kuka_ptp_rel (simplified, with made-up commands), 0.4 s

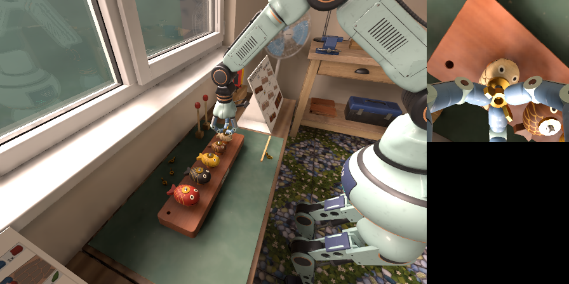R joints 3 39 91 -2 42 -101, 517 -39 107, -3 -3 -100, -15 99 -2, 11, tips 0 -14 132, 13 8 132, -9 6 132. Torso joints 254. Base. Camera 295 598 592, 31 -71 -63, -92 -39 -1

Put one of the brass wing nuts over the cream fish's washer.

PTP_REL {A1 0.10, A2 0.66, A3 -0.26, A4 0.36, A5 -0.16, A6 6.63}
GRIP(0.0)
